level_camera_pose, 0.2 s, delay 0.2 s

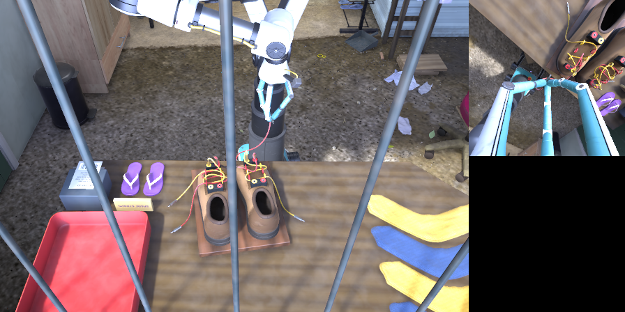R 93 815 944, -2 100 1, -98 -1 -19, 1, tips 0 -8 199, 5 4 199, -4 4 199. Base. Camera 1835, -1 72 69, 100 2 0
R523704486498600501402499481001t500500500i500500500m500500500 B500500500

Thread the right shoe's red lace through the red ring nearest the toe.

R536725475499600501428500431000t500507498i492495497m508494496
